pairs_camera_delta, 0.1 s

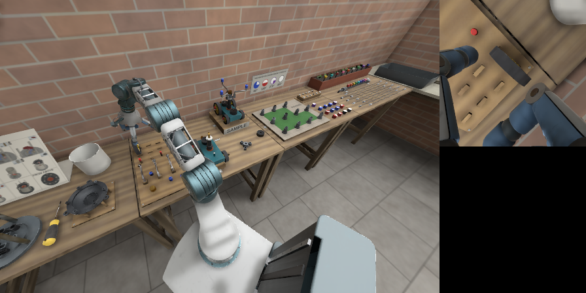R -483 -71 815, -27 67 70, -47 -72 51, 118, tips 0 -68 157, -23 0 98, 0 68 158, -126 0 136. Base. Head -54 46. Camera 1558, 0 -69 -72

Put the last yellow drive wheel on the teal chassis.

position x=-21 y=+9 z=+11 rotation rx=+0.1 ry=-0.7 rz=+0.9 grip=-1 thumb thumb_x=+0 thumb_y=+0 thumb_z=+0 index index_x=+0 index_y=+0 index_z=+0 middle middle_x=+0 middle_y=+1 middle_z=+0 ring ring_x=+0 ring_y=+0 ring_z=-1 | base forward=+0 left=+0 turn_left=+0.0
